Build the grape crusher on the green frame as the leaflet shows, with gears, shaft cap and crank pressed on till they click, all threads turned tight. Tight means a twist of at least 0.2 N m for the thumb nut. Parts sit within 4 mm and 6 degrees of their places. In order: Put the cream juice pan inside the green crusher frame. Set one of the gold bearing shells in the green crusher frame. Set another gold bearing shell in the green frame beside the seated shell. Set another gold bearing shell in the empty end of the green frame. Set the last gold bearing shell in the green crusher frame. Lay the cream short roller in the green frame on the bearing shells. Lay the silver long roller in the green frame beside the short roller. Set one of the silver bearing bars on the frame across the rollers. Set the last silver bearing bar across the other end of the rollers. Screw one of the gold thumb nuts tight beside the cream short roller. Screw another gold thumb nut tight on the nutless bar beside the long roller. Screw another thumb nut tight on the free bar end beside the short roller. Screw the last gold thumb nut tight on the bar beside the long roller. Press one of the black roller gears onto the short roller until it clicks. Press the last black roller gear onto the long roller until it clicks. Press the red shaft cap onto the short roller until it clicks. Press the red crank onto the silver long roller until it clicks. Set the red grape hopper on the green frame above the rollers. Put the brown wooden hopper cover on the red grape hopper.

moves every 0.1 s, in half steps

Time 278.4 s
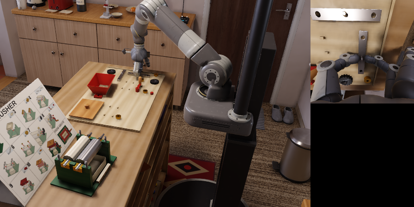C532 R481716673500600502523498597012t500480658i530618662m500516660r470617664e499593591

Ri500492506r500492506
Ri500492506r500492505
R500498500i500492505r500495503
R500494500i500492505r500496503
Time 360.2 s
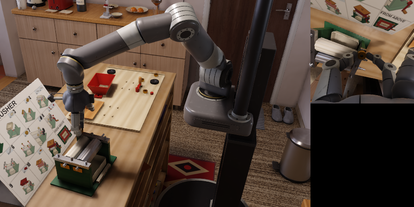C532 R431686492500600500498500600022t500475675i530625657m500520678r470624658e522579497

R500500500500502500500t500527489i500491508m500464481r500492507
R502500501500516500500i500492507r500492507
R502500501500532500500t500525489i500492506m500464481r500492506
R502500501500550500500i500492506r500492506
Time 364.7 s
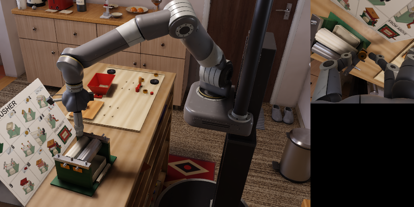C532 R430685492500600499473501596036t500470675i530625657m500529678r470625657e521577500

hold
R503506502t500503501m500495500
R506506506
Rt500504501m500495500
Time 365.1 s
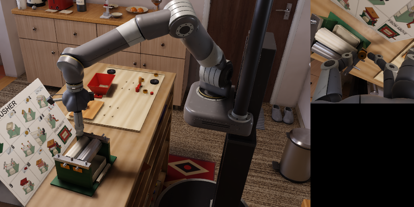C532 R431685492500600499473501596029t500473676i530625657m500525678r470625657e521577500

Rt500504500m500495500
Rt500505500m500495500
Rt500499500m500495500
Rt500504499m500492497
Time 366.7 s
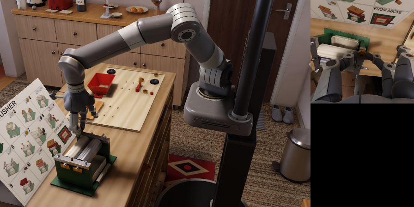C532 R431686492500600500516500599018t500477675i530605672m500518677r470602674e523579495

Rt500524490i500498501m500465482r500505497
R499502502500502500500i500497501
Ri500499500
Ri500498501
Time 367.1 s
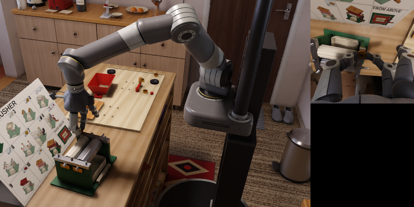C532 R431686492500600500517500599018t500477675i530603672m500518677r470607671e523579495

R499502502500510500500i500495502
R502502501500522500500
R502502501500530500500
R500502500500532500500i500496502
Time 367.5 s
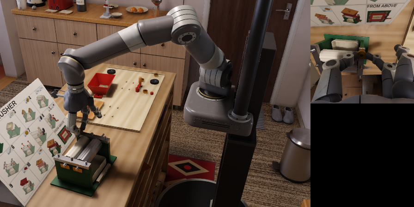C532 R432686492500600500533500595019t500477675i530598675m500519677r470607671e523580494

R502502501500526500500
R499502502500514500500
hold
hold
Rt500518493m500473488
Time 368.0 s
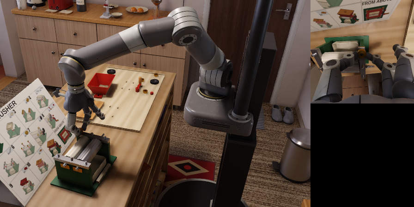C532 R432686492500600500541500591017t500478675i530595676m500518677r470607671e524581492

Rt500506498m500490497
Rt500499500m500501500
Rt500498500m500502500
Rt500497500m500503500
Rt500497500m500503500
Rt500495500i500515492m500507500r500508494
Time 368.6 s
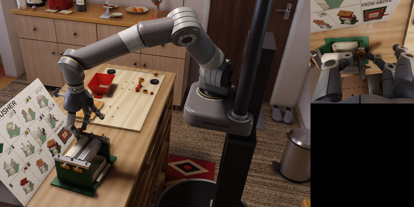C532 R431686492500600500541500591026t500473675i530595677m500522677r470607671e524581492

Rt500494500i500522487r500511492
Ri500522486r500509493
Rt500500501i500515489
Ri500509492r500509492
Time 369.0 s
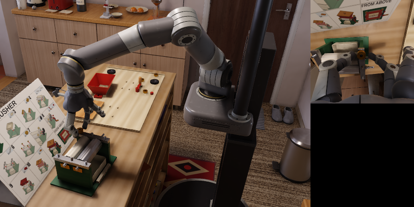C532 R431686492500600500541500591036t500468675i530618662m500528678r470616665e524581492

Ri500506495r500509493
Rt500501500
hold
Rr500501499
Rt500499500m500501501
hold
Rm500501500
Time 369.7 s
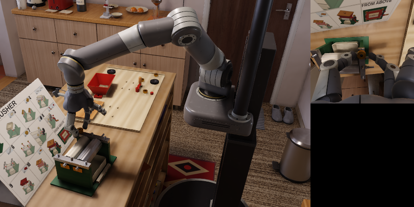C532 R432686492500600500541500591036t500469676i530624657m500529678r470624657e524581492

R500498500
R500498500500498500500
R498496499500480500500e498498503
R496496500500458500500
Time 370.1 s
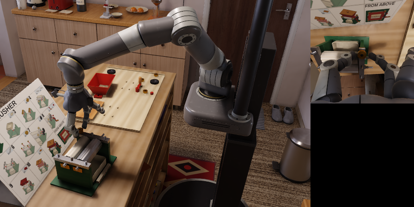C532 R431686492500600500535500594037t500469676i530624657m500529678r470624657e523581493

R497496501500438500500
R498498503500428500500
R499500502500434500500
R498504499500448500500
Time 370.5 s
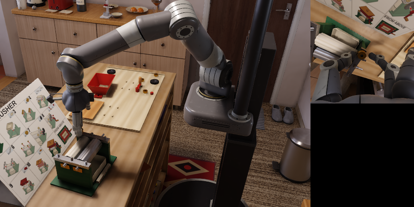C532 R430685492500600500481500598036t500469676i530624657m500529678r470624657e522578498

R501506498500472500500
hold
R503506502500500500500
hold
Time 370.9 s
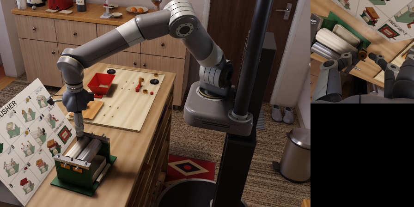C532 R431685492500600499473500596036t500470676i530624657m500529678r470624657e521577500

Rt500498500
hold
hold
Rt500498501
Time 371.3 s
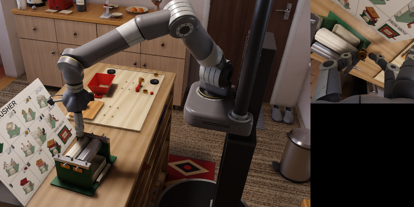C532 R431686492500600499473500596037t500469675i530624657m500529678r470624657e521577500

hold
hold
R500502500
hold
hold
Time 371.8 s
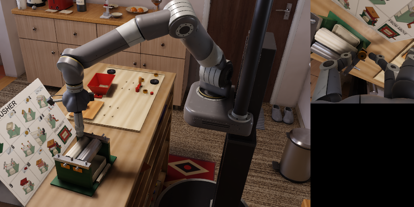C532 R431686492500600500473500596037t500469676i530624657m500529678r470624657e521577500

hold
hold
hold
hold
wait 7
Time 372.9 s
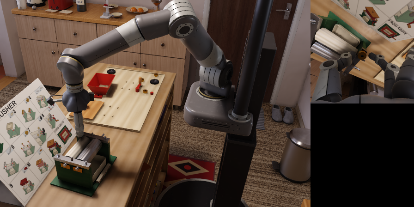C532 R431686492500600499473500596037t500469676i530624657m500529678r470624657e521577500

hold
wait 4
R501502503t500502500m500498500
R502504504t500505500m500496500
Rm500496500
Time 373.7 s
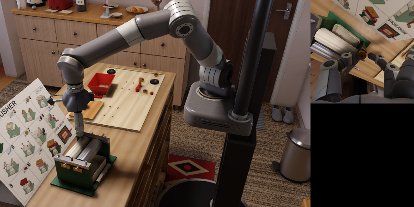C532 R431686492500600499473501596032t500471676i530624657m500527678r470624657e521577500

Rt500505500m500496500
Rt500505500m500496500
Rt500499500m500496500
Rt500499500m500496500
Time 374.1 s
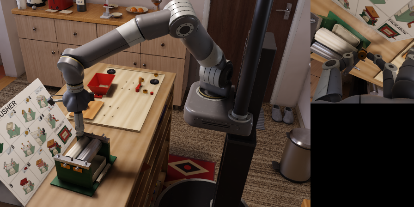C532 R431686492500600500473500596025t500474676i530624657m500523678r470624657e521577500

Rt500501500m500499500
Rt500511497i500498502m500487495r500497503
R500502500500502500500t500521493i500495505m500473488r500493506
R501500503500510500500t500527488i500492507m500463481r500493506
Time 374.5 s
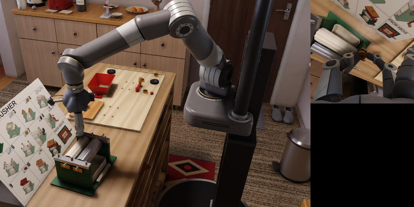C532 R431686492500600499474501596021t500476675i530623659m500521677r470622659e521577500

R501500503500520500500t500525489i500492507r500492506
R501500503500530500500t500526489i500492506r500492506
R501500503500538500500i500492506r500492506
R499500502500540500500i500493505r500492505e506514478
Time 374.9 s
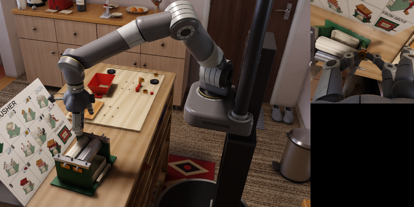C532 R431686492500600499495501600019t500477675i530613667m500519677r470612667e522578498

R499500502500538500500i500494504r500492505
R499500502502528501500i500497502r500493504
R499500502500518500500i500498501r500492504
R499500502500510500500i500498501
